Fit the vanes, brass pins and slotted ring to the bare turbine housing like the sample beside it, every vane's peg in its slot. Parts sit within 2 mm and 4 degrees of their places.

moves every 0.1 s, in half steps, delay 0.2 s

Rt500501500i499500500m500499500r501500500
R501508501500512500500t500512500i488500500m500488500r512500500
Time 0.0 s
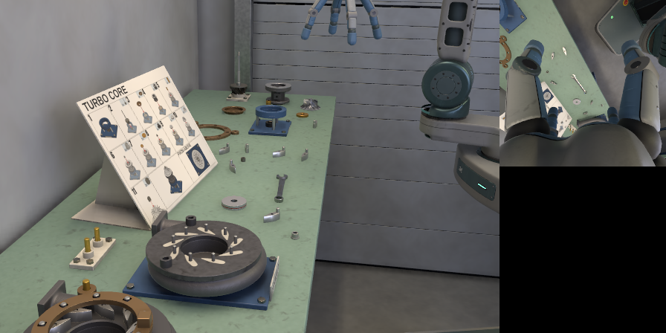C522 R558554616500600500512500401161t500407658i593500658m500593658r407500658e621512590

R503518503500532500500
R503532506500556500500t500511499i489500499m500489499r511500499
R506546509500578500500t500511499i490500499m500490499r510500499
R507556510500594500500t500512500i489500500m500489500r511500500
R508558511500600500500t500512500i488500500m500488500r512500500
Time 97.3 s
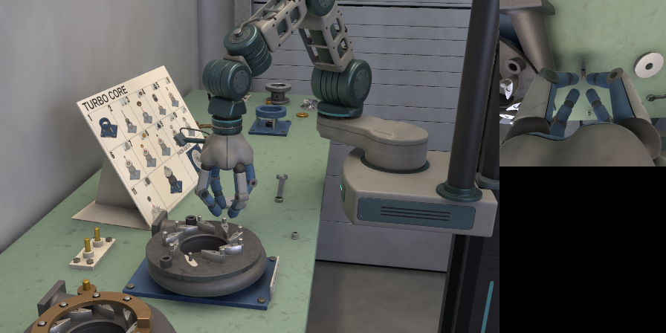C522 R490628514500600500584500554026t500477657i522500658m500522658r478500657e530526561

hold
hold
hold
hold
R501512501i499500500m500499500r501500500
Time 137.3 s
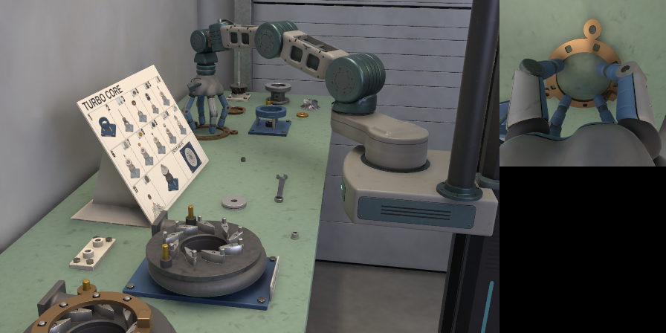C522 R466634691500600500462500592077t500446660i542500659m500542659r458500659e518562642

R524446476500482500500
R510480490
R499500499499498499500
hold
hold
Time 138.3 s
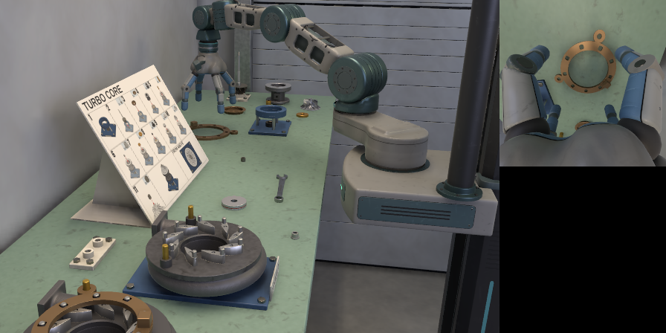C522 R468617688500600500453500588156t500412658i587500658m500587658r413500658e522551640

R494560506500510500500
R500532500
hold
R499500501501500501500
R500500500
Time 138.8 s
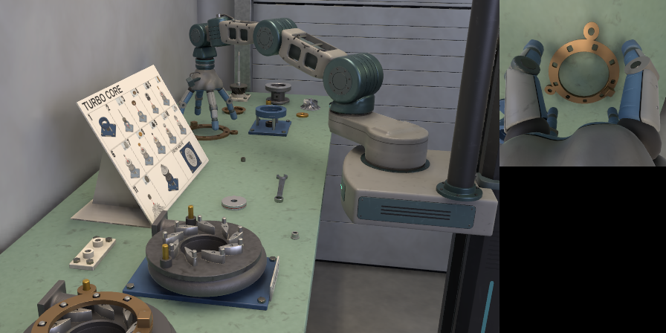C522 R465631690500600500463501593161t500406657i594500657m500594657r406500657e518560641

hold
hold
hold
R499508501
R500518503500502500500
R499528501
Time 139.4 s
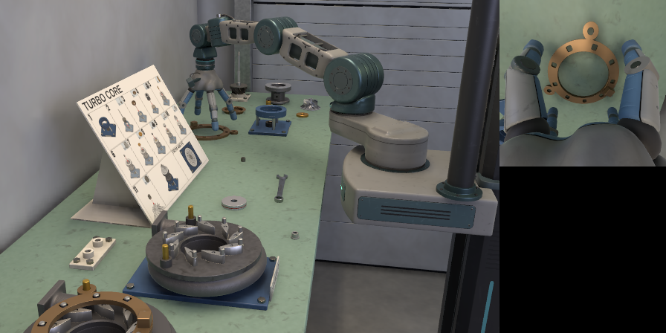C522 R465631691500600500463500593161t500406657i594500657m500594657r406500658e518559641

R500532500
R500530500
R500524500
R499518501
R500514500
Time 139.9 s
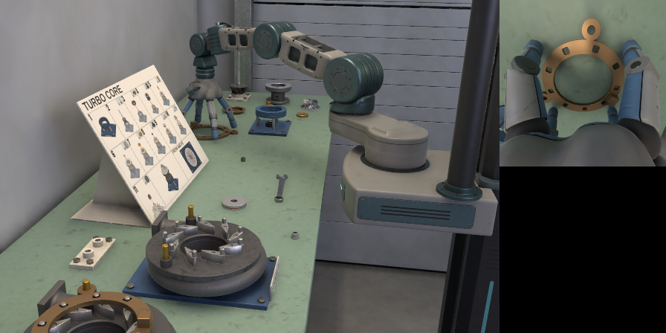C522 R465639691500600500464500593161t500406657i594500657m500594657r406500658e517562642

hold
hold
Rr501500500
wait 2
Rt500513500i488500500m500488500r513500500
hold
Rt500513500i488500500m500488500r513500500
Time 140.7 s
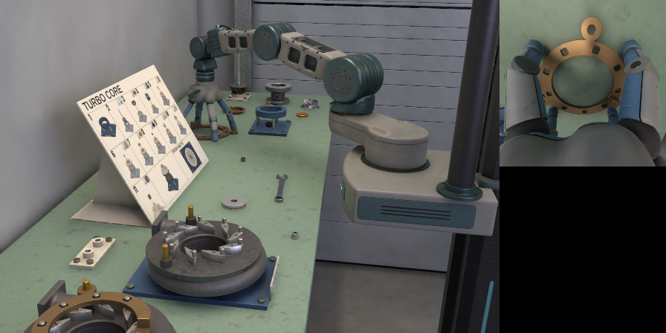C522 R465640691500600500464500593161t500406657i594500657m500594657r406500657e517563642

Rt500501500i488500500m500496500r505500500
Rt500505502i494500502m500493502r507500502
Rt500510503i488500504m500486504r514500504
Rt500515503i483500505m500480505r520500505
Ri482500504
hold
